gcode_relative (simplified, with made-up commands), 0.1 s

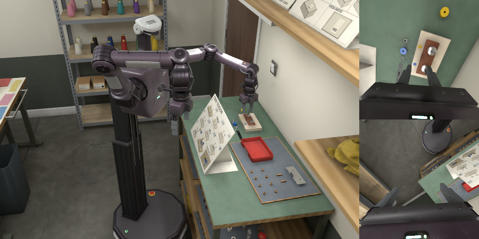R 396 -347 497, 0 0 -100, 0 100 0, 110. L 507 481 115, 0 -1 -100, 75 66 -1, 40. Base. Camera 830 -1355 1238, -33 77 -55, 92 39 -1

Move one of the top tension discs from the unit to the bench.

T2 G91 G1 X0.6 Y15.9 Z-1.5 A0.1 B0.0 C0.9 S39.7
